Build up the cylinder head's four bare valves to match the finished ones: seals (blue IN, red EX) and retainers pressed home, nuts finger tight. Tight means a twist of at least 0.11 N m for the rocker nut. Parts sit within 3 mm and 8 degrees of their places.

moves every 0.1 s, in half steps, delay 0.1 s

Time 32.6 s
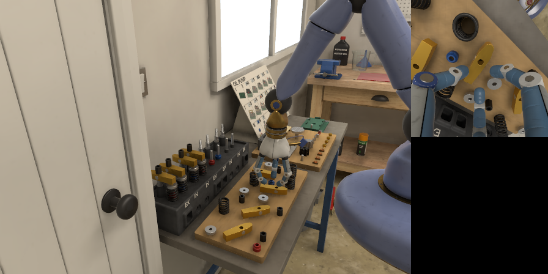C524 R548632461499600500466500406039t500472646i524514646m477514646e587500444

R500528500
R502514500
R500504500
hold
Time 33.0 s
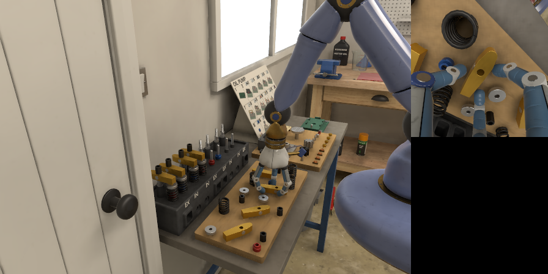C524 R548639461499600500466500406043t500470646i526515646m474515646e583504447

hold
Rt500502500i498499500m502499500
Rt500505500i496498500m504498500
hold
Rt500505500i496498500m504498500
Rt500505500i496498500m504497500
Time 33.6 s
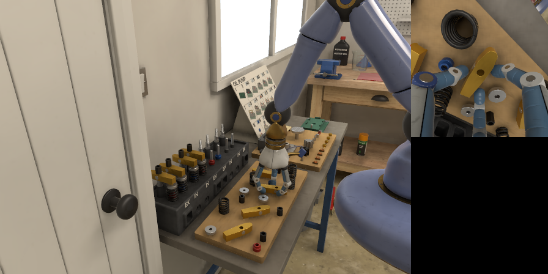C524 R548639461499600500466500406037t500474646i523513646m477513646e582504446

Rt500503499i497498499m504498499
Rt500513494i484490491m516490491
Rt500523487i472483481m528484481
Rt500526485i471482479m528482479
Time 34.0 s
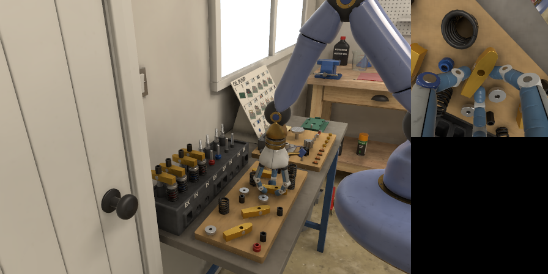C524 R548639461499600500466500406027t500477646i518511645m482511645e582504446

Rt500527485i481483486m519483486
R500498500t500524488i491484493m508484493
R500488500t500522489i494484494m506484494
R498478500t500521490i497484495m503484495
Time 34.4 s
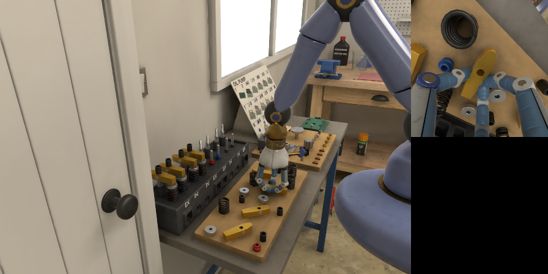C524 R548639461499600500466500406014t500478645i506510641m494510641e583503446

R490470497500502500500t500518491i501486497m499486497e512484482
R479470494t500516493i505488500m495488500e506488481
R481488496t500514494i509490501m491490501e497498492
R494512497t500513495i509492502m491492502e488508503
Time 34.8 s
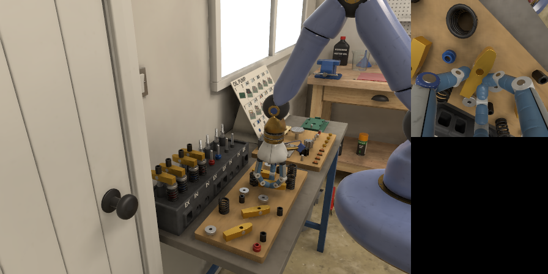C524 R546634460499600501465500406014t500477646i507509642m493509642e585501444

R498520500t500512495i509494502m491494502e485512508
R498518500t500511495i507495501m494495501e487510506
R500516500t500511496
R500516500i504495500m496495500
